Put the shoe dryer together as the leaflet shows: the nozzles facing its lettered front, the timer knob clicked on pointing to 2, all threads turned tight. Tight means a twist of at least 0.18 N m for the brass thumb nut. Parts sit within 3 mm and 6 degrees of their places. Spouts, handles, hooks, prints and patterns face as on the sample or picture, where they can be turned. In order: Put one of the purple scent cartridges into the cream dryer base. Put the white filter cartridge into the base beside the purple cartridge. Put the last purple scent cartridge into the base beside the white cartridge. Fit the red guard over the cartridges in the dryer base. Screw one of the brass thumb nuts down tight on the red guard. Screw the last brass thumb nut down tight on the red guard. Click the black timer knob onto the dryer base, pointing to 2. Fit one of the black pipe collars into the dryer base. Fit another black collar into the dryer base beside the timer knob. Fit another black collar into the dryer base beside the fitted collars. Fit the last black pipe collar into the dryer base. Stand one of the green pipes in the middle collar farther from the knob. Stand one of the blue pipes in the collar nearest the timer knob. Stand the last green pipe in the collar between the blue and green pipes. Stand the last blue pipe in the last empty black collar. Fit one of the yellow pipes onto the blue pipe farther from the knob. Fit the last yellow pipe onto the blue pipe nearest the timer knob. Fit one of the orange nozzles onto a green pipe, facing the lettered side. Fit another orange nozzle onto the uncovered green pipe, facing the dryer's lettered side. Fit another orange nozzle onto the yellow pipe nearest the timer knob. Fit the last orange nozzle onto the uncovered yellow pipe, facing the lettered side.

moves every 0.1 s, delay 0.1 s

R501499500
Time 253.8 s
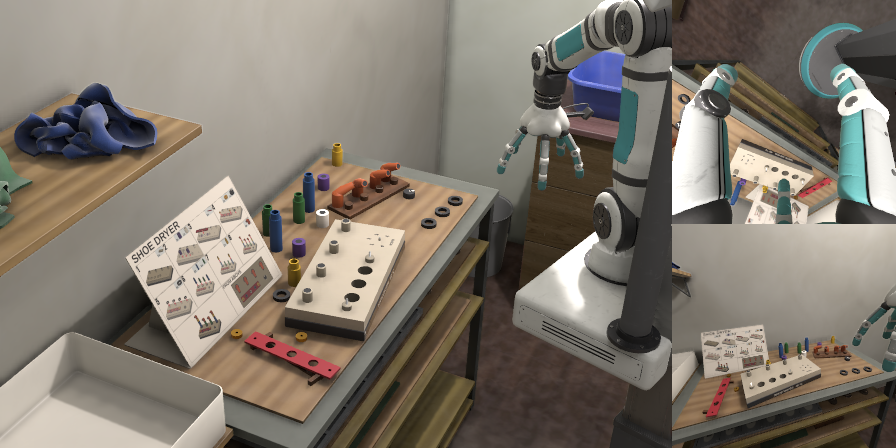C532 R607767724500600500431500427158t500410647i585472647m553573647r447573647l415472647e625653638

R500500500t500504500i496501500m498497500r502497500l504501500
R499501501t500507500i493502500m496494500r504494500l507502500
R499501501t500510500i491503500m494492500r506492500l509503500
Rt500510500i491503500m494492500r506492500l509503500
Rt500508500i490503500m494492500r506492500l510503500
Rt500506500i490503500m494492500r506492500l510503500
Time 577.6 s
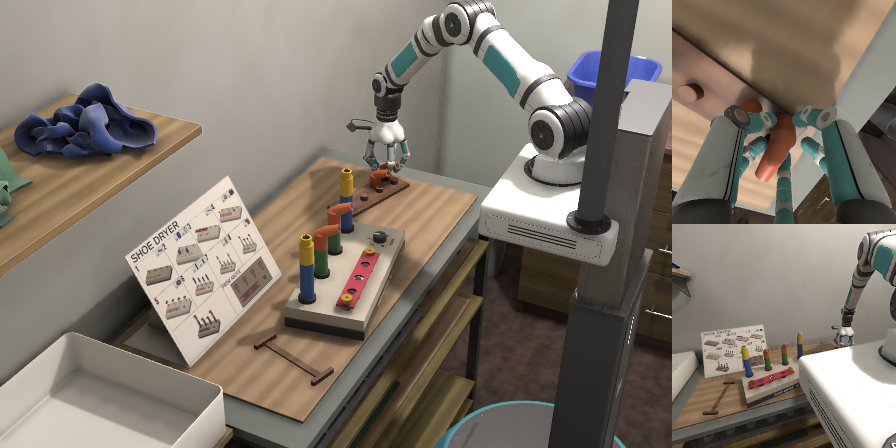C532 R529836846499600496587503549042t500472647i528491647m517524647r483524647l472491647e572705785

R501501499t500505500i495501500m497496500r503496500l505502500
R501500499t500505500i494502500m497496500r503496500l505502500
Rt500505500i494502500m497496500r503496500l505502500
Rt500505500i497501500m497496500r503495500l506502500
Rt500500499i499500499m499498500r500499499l501500499
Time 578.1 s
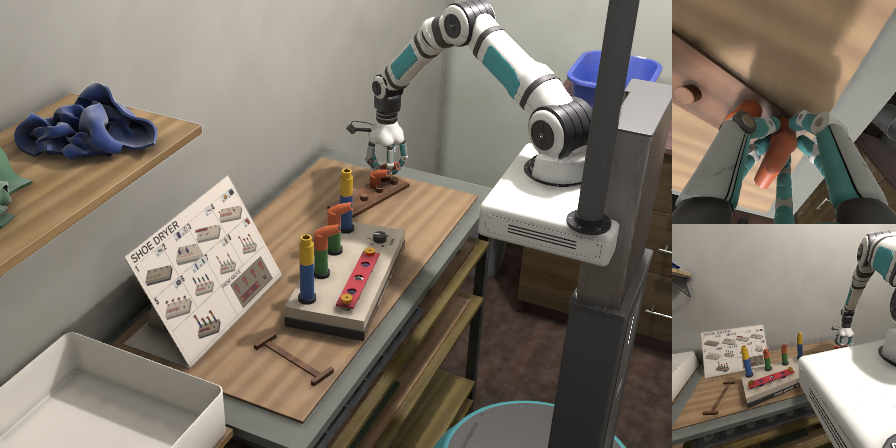C532 R529836846499600497587503549030t500479647i522493648m513519647r486520647l478493648e571706785

Rt500505497i491503496m496494497r505493496l508502496
Rt500510494i485505492m492490493r508488492l514504492
R501493499t500513493i481506489m490486490r511485490l518506490
R501485497t500512494i482506490m490487491
R499473490
R497463482
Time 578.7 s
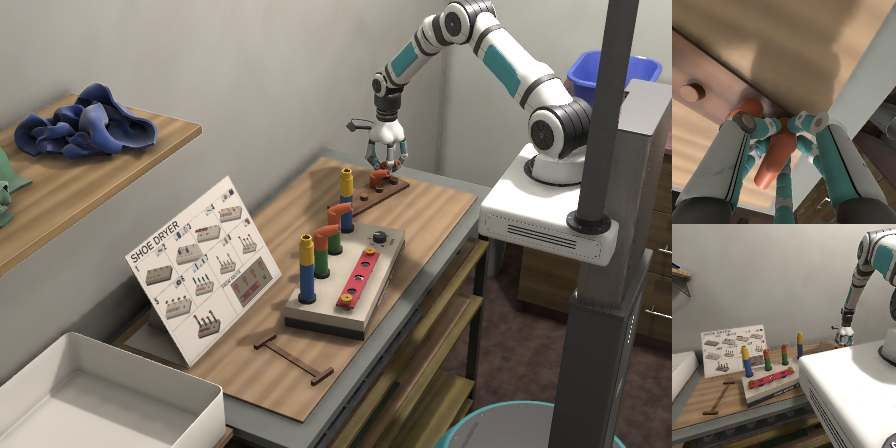C532 R529834846499600497587503549026t500480646i520494646m513517646r487518646l479493647e572703784

R496458475500498500500i483505491
R496459470500496500500
R494461466500494500500
R493463465500494499500
R491465463500493499500
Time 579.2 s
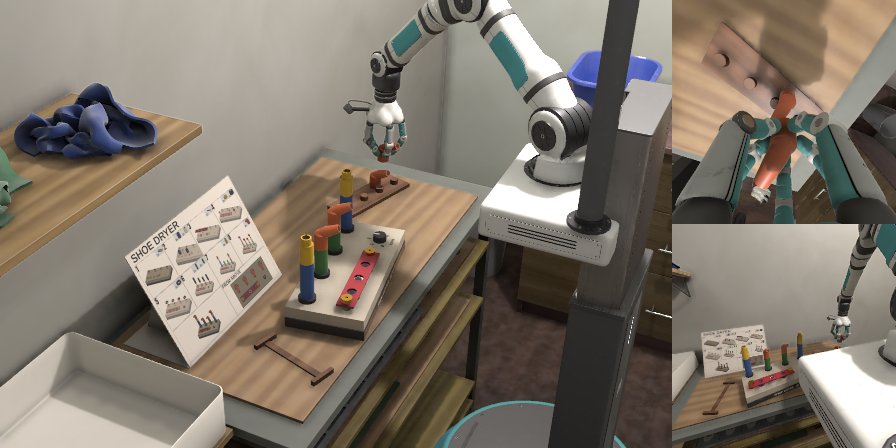C532 R526813832499600497584503554026t500480646i520494646m513517646r487518646l479494647e574685771

R489468462499493500500
R487470461499493500500
R485473460499492500500
R483475459499492500500
R481477458499492500500
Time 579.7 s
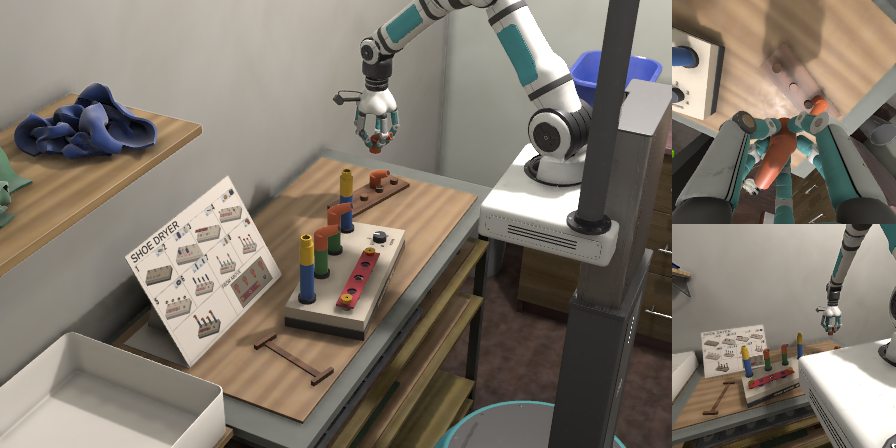C532 R518796811499600497576502565026t500480646i520494646m513517646r487518646l479493647e577671755

R481478458500493500500
R482479457500493500500
R484480456499493500500
R485481456499493500500
R487483456499494500500
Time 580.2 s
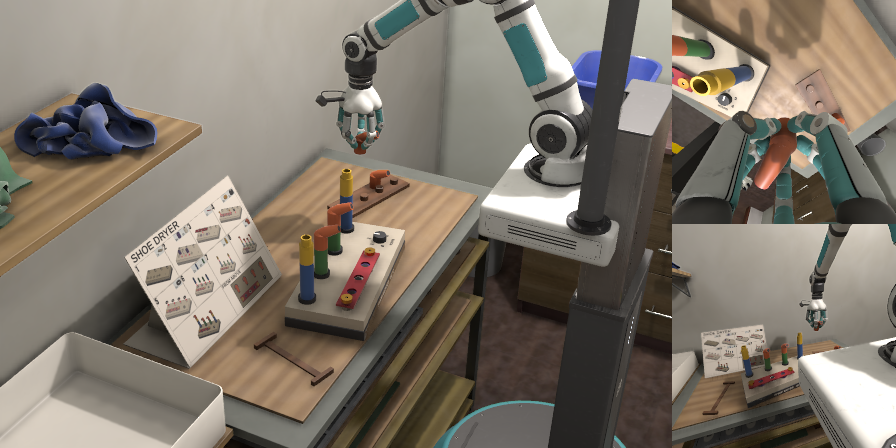C532 R507784787500600497566502575026t500480646i520494646m513517646r487518646l479493647e578665742

R488486456499495500500
R490491461500496500500
R492497467
R495504478499499501500
R498508489
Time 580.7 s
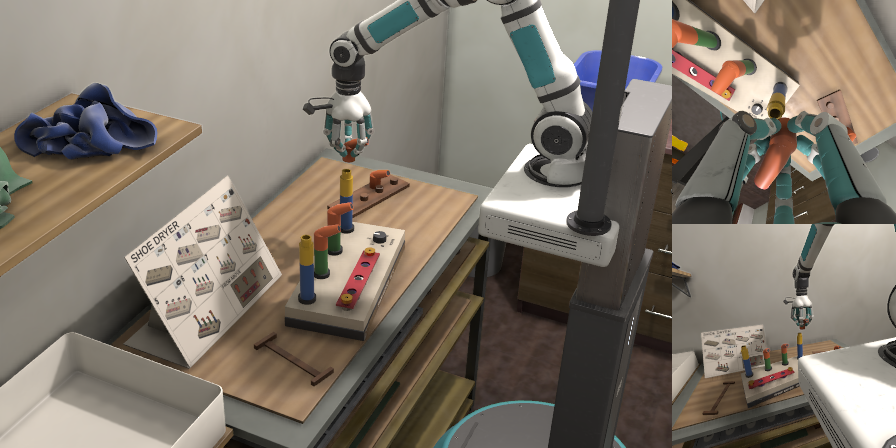C532 R500778765501600498559501581026t500480646i520494646m513517646r487518646l479493647e579662732

R500506496
R501502499
R502500500t500511495m489488492r511485491l518505490
hold
hold
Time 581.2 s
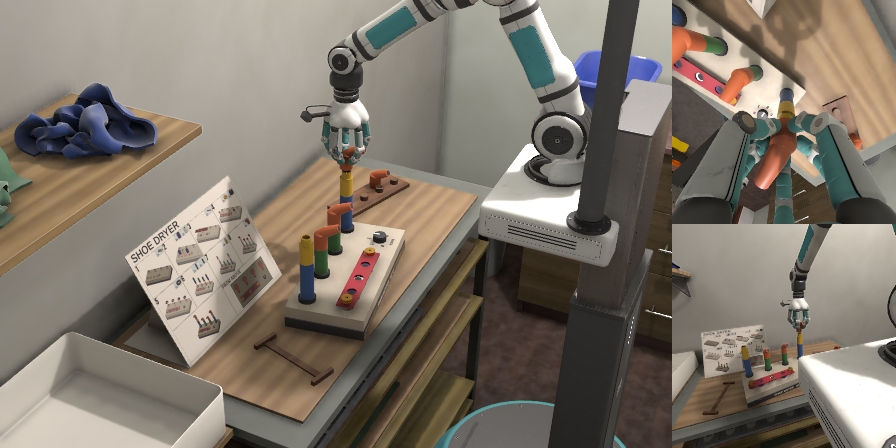C532 R499781761500600497559503581026t500480646i520494646m512517646r487518646l479493647e578662732

hold
hold
hold
R502499502
hold
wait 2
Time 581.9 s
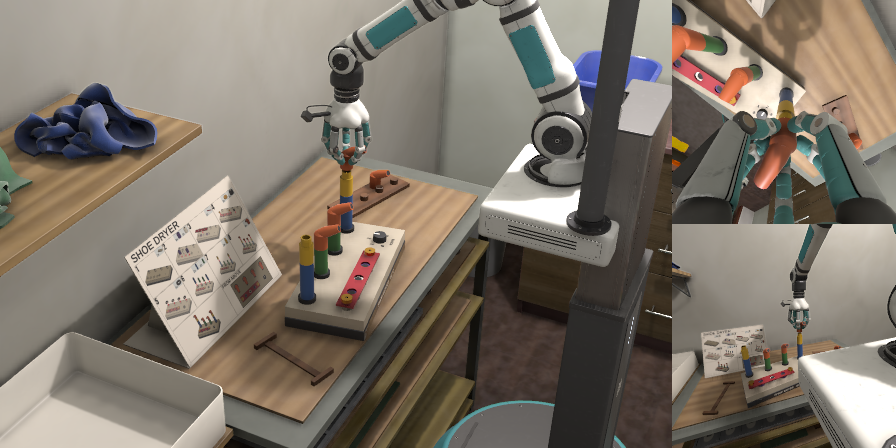C532 R499781762500600497559503581026t500480646i520494646m512517646r487518647l479493647e578662732

hold
hold
R502499501
Ri484505492m490488492l518506490
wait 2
R501502501499502498500t500514493i479506489m487485489r514482488l522508487
R501505502499503496500t500515492i478506488m487484488r514481487l523508486
R500507502499502498500
R501507501m486483488r514480486
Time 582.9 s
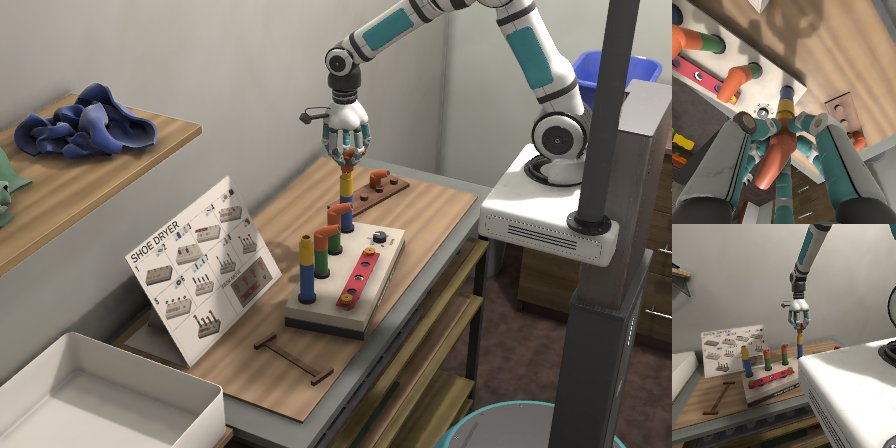C532 R499783762503600496561501579026t500481646i520494647m512517646r487518646l480494647e576663733

R502509500
R501511499
R501512499
R501511500
R501507500
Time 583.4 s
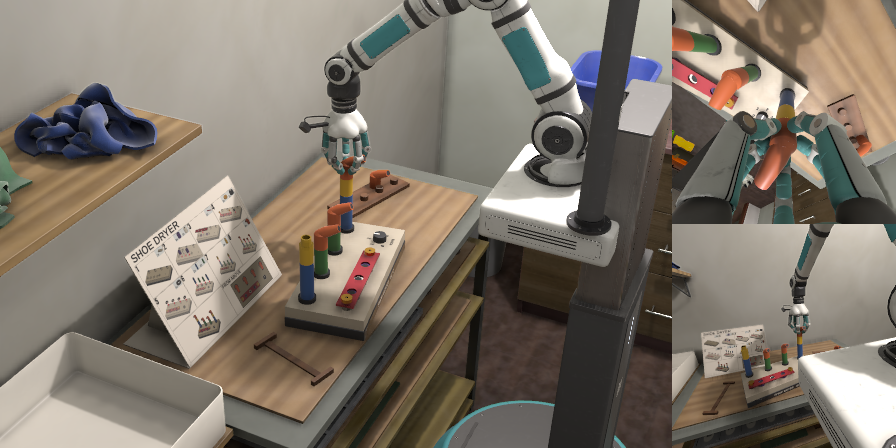C532 R499788762503600495561502579026t500481646i519494647m512517646r487518646l480494646e573665734

R502508500
R502504501t500515492i478507486m488482488r514481487
R502501501
R502500500
hold
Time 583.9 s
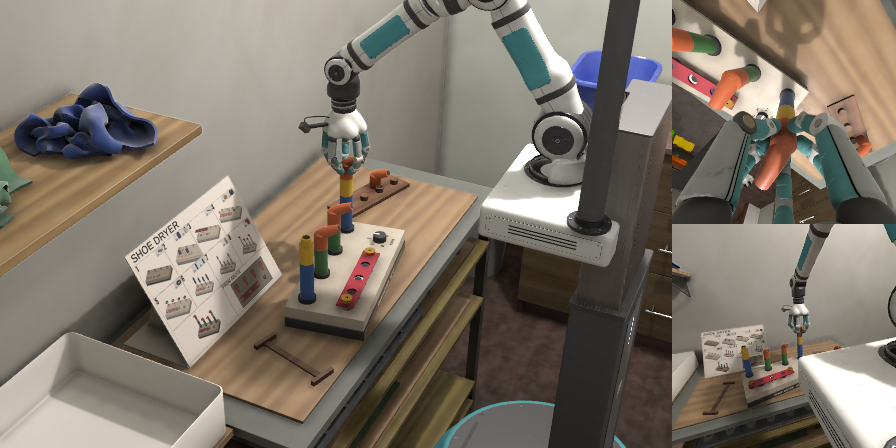C532 R499788762503600495561502579026t500481646i519494647m513517646r487518646l480494646e573665734

hold
R502499500
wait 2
Rm486483488l523507487
Rt500513493i480506489m488485490r512483489l519506489
Rt500506497i491503496m495494496r505493496l509503496
Rt500499500i500500501m501500500r501500500l501500500
Ri501500500r500501500l499500500
Rt500499500m501500500
Ri500500499r500500499
Rt500498499i501499499m501501499r499501499l498499499
Rt500493499i506498499m503505499r496505499l494498499
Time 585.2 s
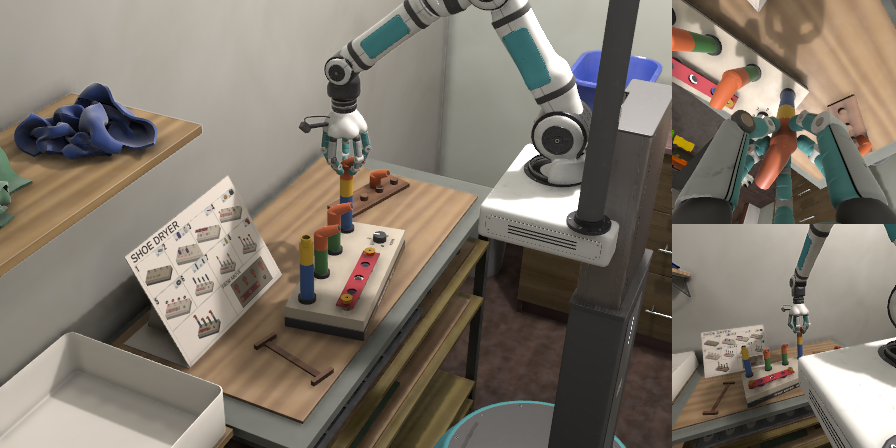C532 R499788762503600495561502579031t500478646i522493647m514519646r486520647l478493647e573665734

Rt500490500i510497499m505509500r494507500l492497500
Rt500493501i507498500m504506501r496505501l494498501
Rm502502501r499501501
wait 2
R502498501t500499500m500501500r500501500l499499500
R503496502t500495500i504498500m502504500r497504500l496498500
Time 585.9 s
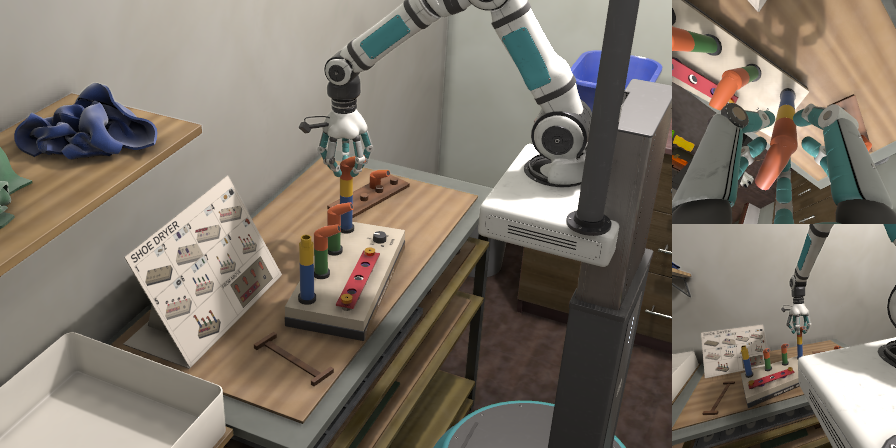C532 R499788762503600495561502579046t500469647i530490646m519525646r482525647l470491647e573665734

R503490502t500493500i507498500m504506500r496506500l493498500
R502484502i506498500
R502475504
R504470510500501500500
R509475522500502500500
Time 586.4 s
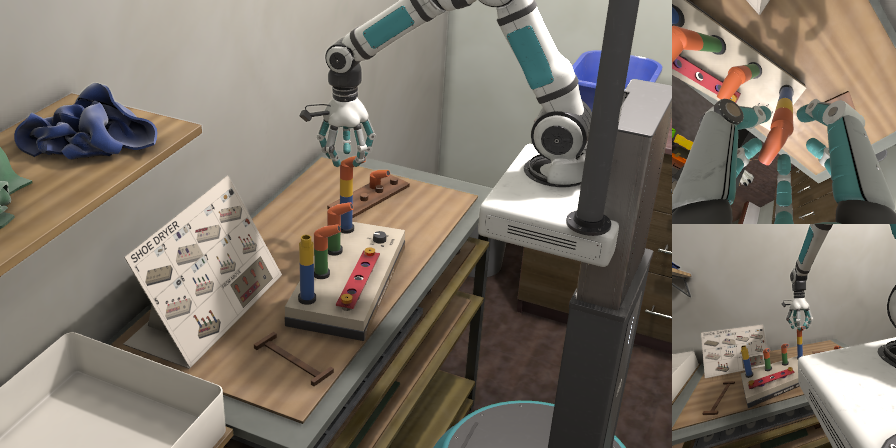C532 R500779763503600495561502579060t500462647i536488646m522531647r478531647l464489647e577663733

R513485534500503500500
R516497544501505500500
R519506549501506500500
R520512550501507500500
R521515549502507501500
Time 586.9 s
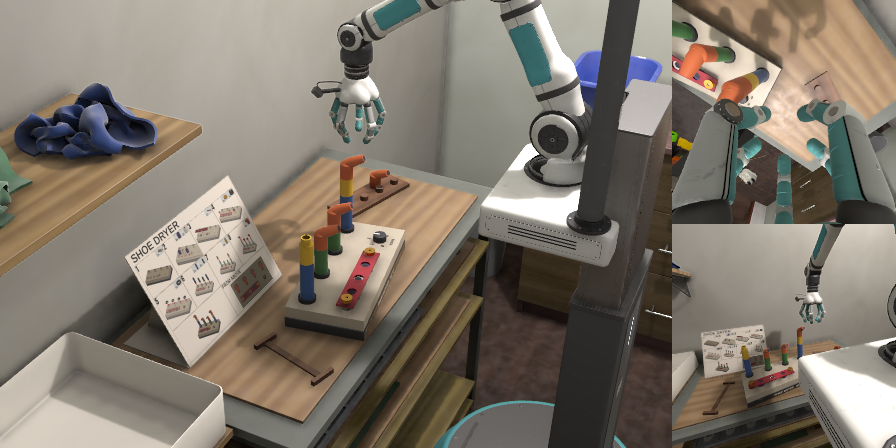C532 R508776785502600496568501573061t500462647i537488646m523531647r478531647l463489647e581662738

R519518547502507501500
R518521546502508500500
R515526545502508500500
R512530543501507501500
R509533541502507501500
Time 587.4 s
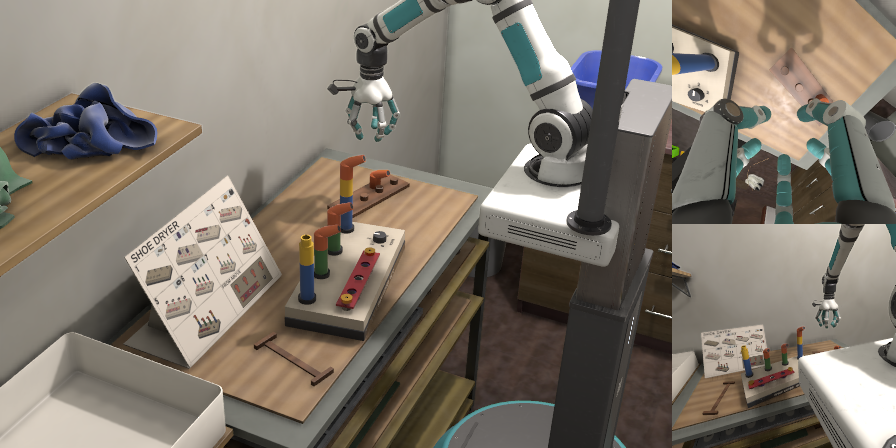C532 R517789811501600498578501563061t500462647i537488646m523531647r478531647l463489647e578669752

R508535539502507500500
R507538537502505500500
R506539534502504501500
R505537526501503501500
R503533518
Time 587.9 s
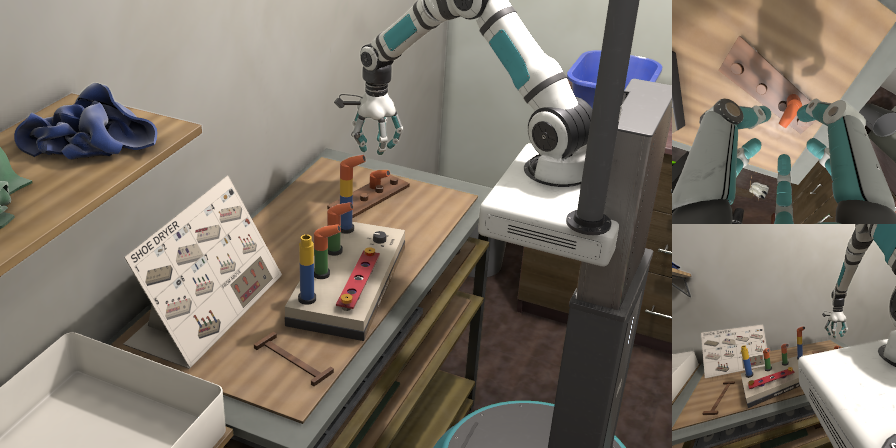C532 R521810832500600500584500554061t500462647i537488646m523531647r478531647l463489647e573683768

R502526510
R501518505
R501509501
R501503499
hold
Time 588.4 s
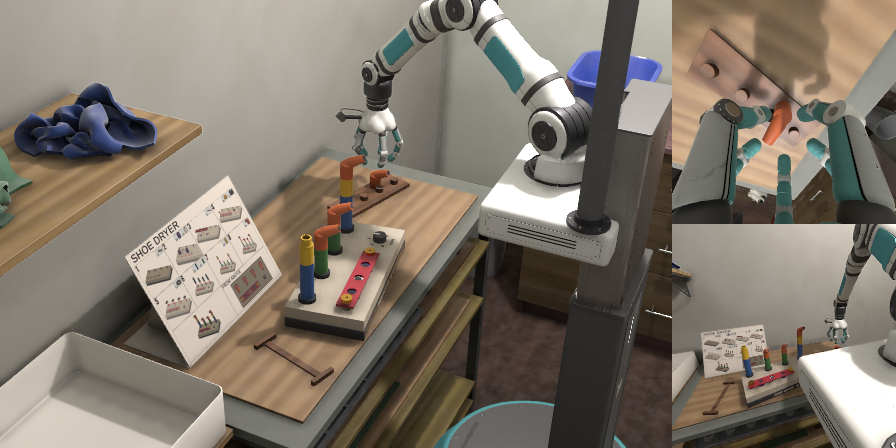C532 R522821836500600500584500554061t500462647i537488646m523531647r478531647l463489647e570692775

hold
hold
hold
R500499499
R500499498
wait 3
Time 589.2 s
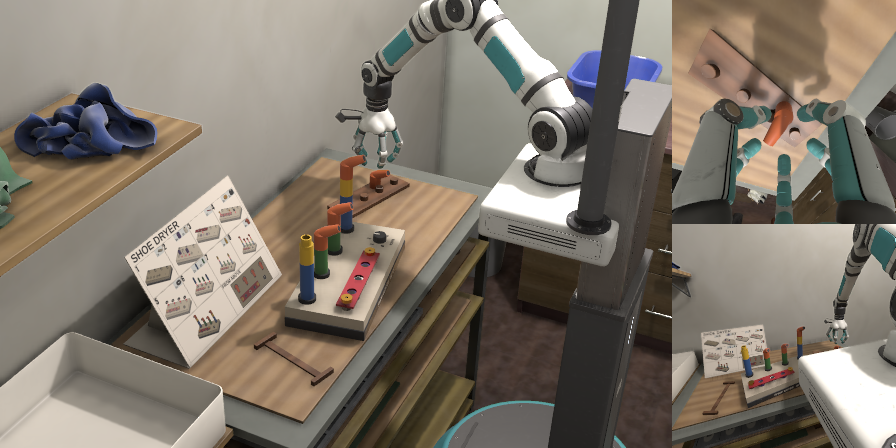C532 R521821835500600500584500554061t500462647i537488646m523531647r478531647l463489647e570692775

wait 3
R500508500t500503500i497501500m498497500r502496500l505501500
R500518500t500505500i495501500m497496500r503495500l506502500
R501524499t500505500m497496500r503495500l506502500
R501525499t500505500i495502500m497496500r504495499l506502499
R501521499t500505500i496502500m497496500r504495500l506502500
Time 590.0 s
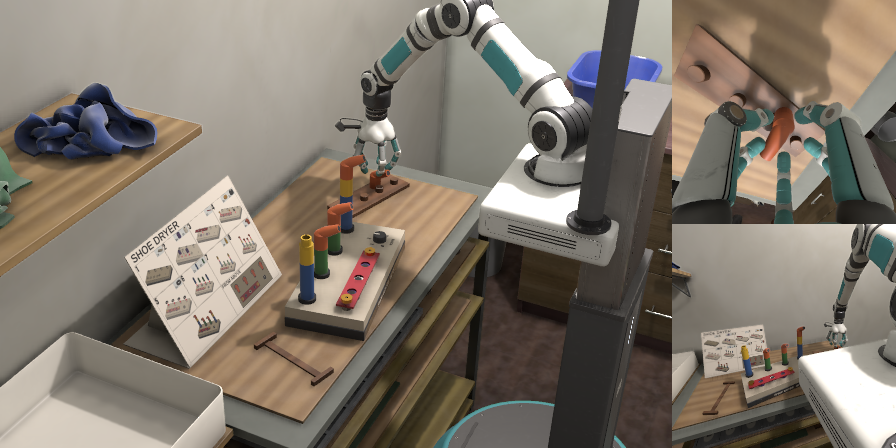C532 R521829835500600500584500554050t500467647i532489647m520527647r481526647l469490647e568696777

R501515499t500505500i496502500m497496500l503501500
R501509499t500505500i495501500m497496500r503496500l499500500
R501504499t500505500i495501500m497496500r503495500
R501502499t500505500i495501500m497496500r503495500
Rt500505500i495502500m497496500r503495500
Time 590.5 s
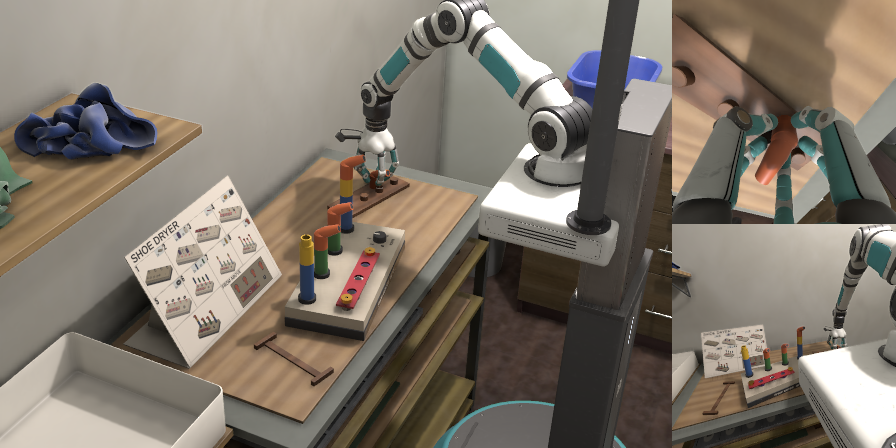C532 R521836835500600500584500554035t500475647i526491647m516521647r485520647l471491647e567701779

R501500500t500505500i495502500m497496500r504495500
Rt500501500i500501500m497496500r501499500
Rt500499500m498498500
Rt500506497i492503496m496495496r506493495l507502497
Rt500511495i486504493m493490493r510488492l513504494
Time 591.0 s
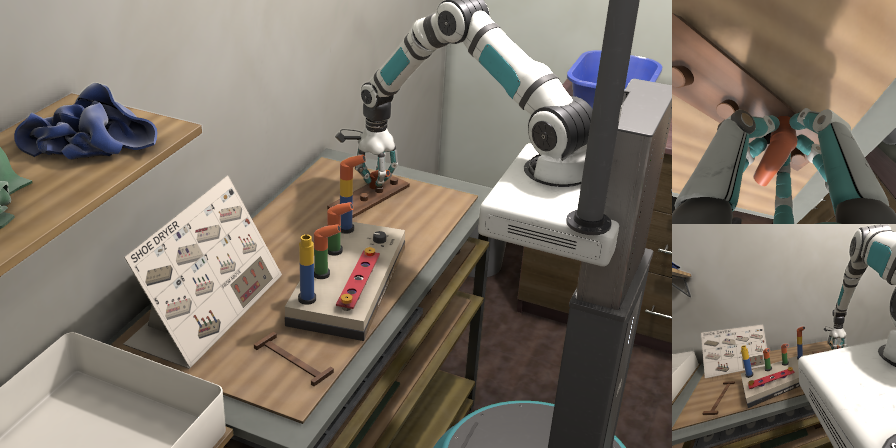C532 R521836836500600500584500554029t500477647i524492647m513518647r486518648l471491647e567701779

Rm494491494
Ri489504495l506502498
hold
hold
R500492498l505501498
R498483496
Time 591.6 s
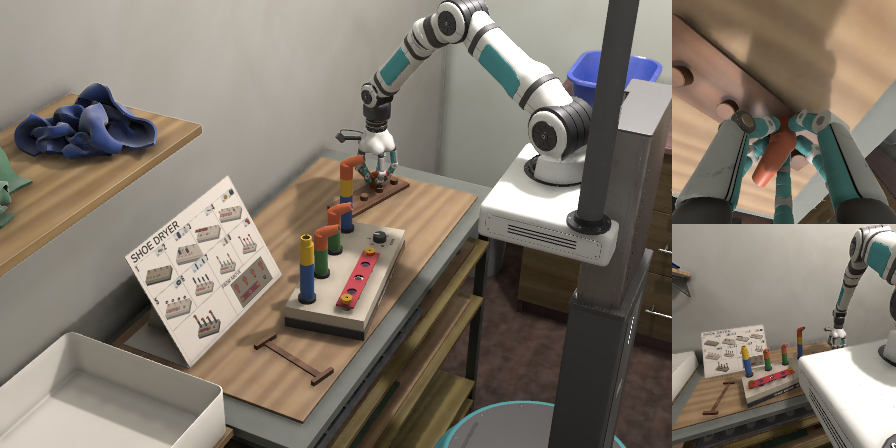C532 R521836835500600500584500554026t500478647i522493646m512517646r487517647l478493644e566701779

R493472488500499500500
R488463480
R484460474500499500500
R481461470500498500500
R479463467500497500500t500511495i488503495m495491495l506502497
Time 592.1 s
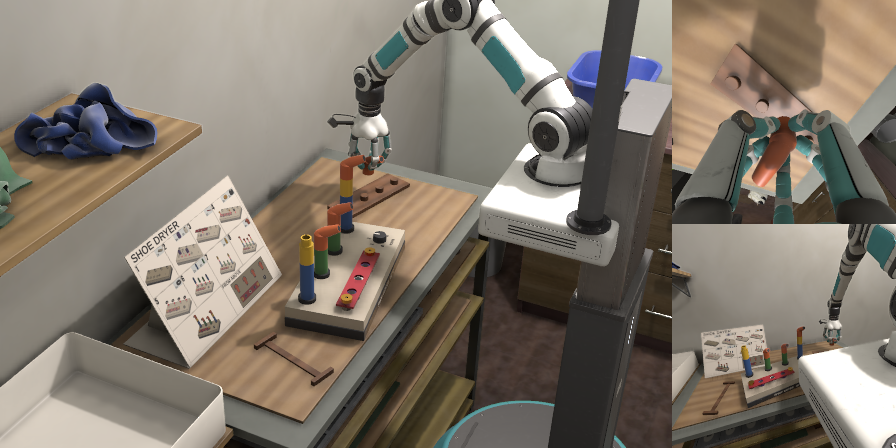C532 R515819826500600500583500555026t500478647i522493646m512517646r487517647l478493644e567690771

R478464466500497500500
R478466465499497500500t500510495i489503495m496492496l505501498
R478467464499496500500
R478470462500496500500
R478471460500497500500
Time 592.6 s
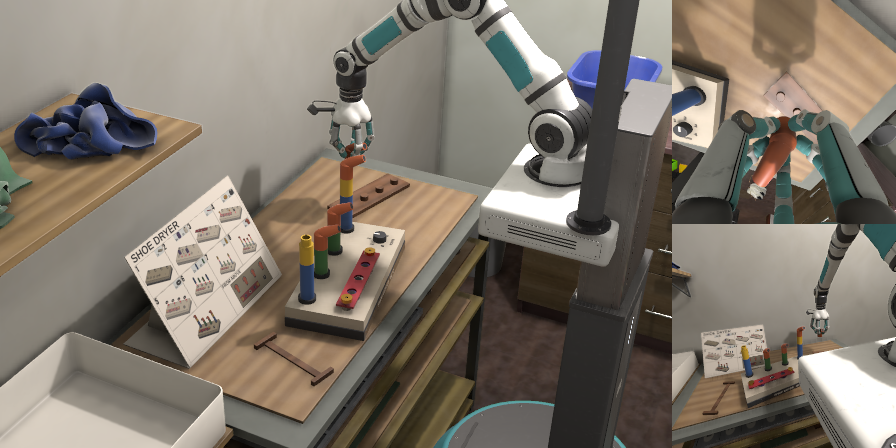C532 R502800807500600501580500561026t500479647i521493646m512517646r487517647l478493644e567678757

R480474458499496500500
R481477456499496500500i488504494m495491495l506501497
R482479455499496500500
R483481454500495500500i489503495m495492496l505501498
R484484452500495500500
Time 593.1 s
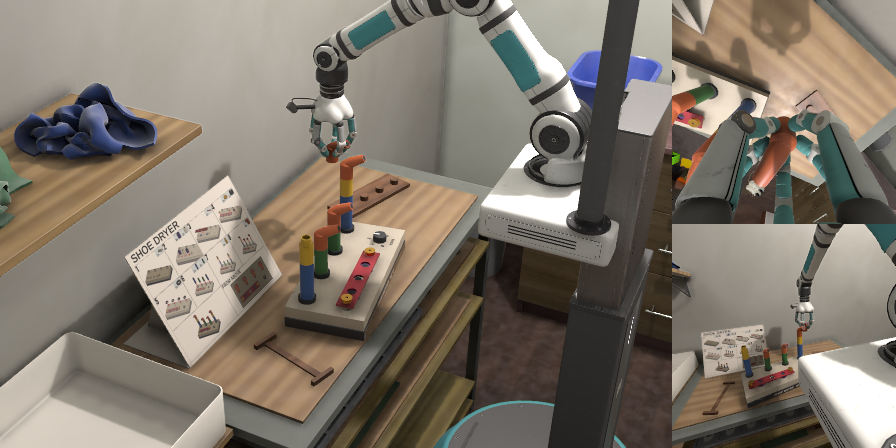C532 R490787783500600500575500566026t500479647i522493646m512517646r487517647l478493644e567672743

R486485451499496500500
R487486451499496500500
R488488451499496500500
R490489450500496500500
R491489449500496501500
